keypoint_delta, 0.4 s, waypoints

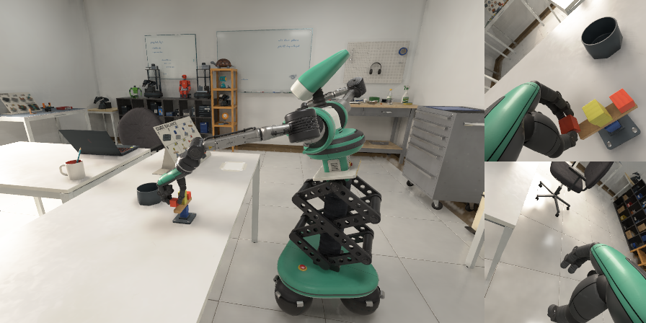R 323 366 1700, 0 100 1, -87 0 49, 60, tips 15 9 124, 24 84 125, 6 85 125, -10 40 66, -21 39 59. L -234 394 750, 1 100 0, 98 -1 -20, 20, tips 15 -28 124, 23 -62 125, 6 -63 125, -11 -42 56, -22 -42 51. Base. Camera 497, 0 32 95, 100 0 0

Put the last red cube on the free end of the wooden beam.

R500500500504500497496499502t500500500i500500500m500500500r500500500l500500499 L511511507485501507513500497t501490497i499505498m500504499r500500500l500500500 B500500500
